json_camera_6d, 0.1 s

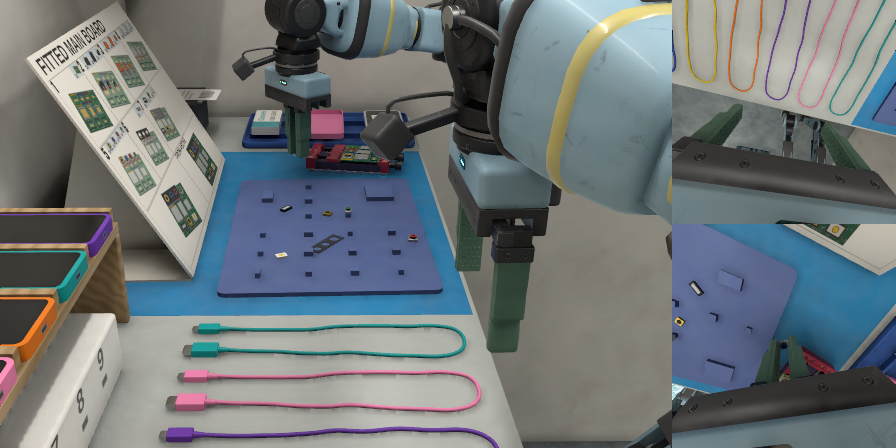R -59 -120 1168, 0 91 42, -61 -33 72, 13. L 114 52 573, 0 91 41, -4 -41 91, 110. Base. Camera 426, 0 -91 -41
{"right": {"position": [-0.059, -0.120, 1.168], "rotation": [-0.794, 0.256, -0.552, -0.608, -0.330, 0.722], "gripper": 0.013}, "left": {"position": [0.114, 0.052, 0.573], "rotation": [-0.999, 0.016, -0.034, -0.037, -0.413, 0.910], "gripper": 0.110}, "base": [0.000, 0.000, 0.000]}

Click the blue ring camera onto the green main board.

{"right": {"position": [-0.023, -0.131, 1.189], "rotation": [-0.553, 0.355, -0.754, -0.833, -0.222, 0.506], "gripper": 0.010}, "left": {"position": [0.114, 0.052, 0.573], "rotation": [-0.999, 0.016, -0.034, -0.037, -0.413, 0.910], "gripper": 0.110}, "base": [0.000, 0.000, 0.000]}
